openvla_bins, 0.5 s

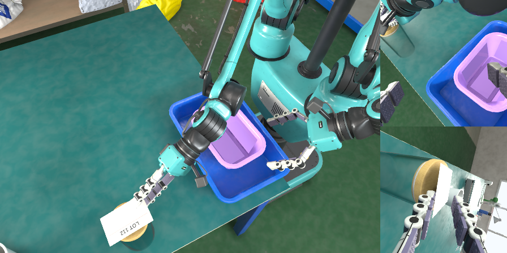R -121 187 706, -66 74 12, -45 -26 -85, 26. L 201 43 710, -76 25 59, 15 -82 55, 116. Camera 921, 0 -53 -85

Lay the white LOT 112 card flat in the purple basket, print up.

127 126 124 128 126 128 1 128 128 128 128 128 128 255
